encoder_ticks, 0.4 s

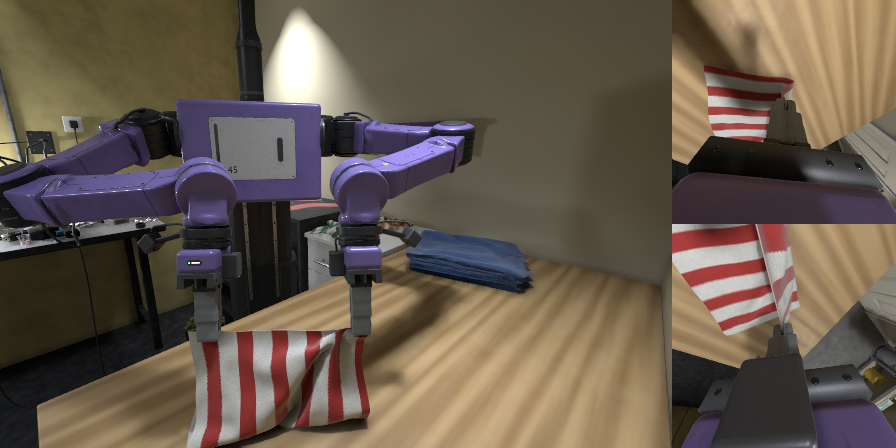R joints 66 31 103 106 -87 -113 26, 507 -73 962, 24 -3 -97, 96 -15 24, 2. L joints 87 45 81 105 -83 -84 -10, 541 149 961, 24 -3 -97, 96 -15 24, 3. Torso joints 831. Base. Camera 929 16 1230, -94 23 -26, 23 97 1
2796,2406,3223,3251,1057,762,2341,2,3038,2556,2965,3244,1103,1088,1934,3,831,0,0,2048

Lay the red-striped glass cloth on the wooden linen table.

2751,2424,3178,3332,949,779,2407,0,3004,2614,2931,3350,965,1145,1999,5,829,0,0,2048
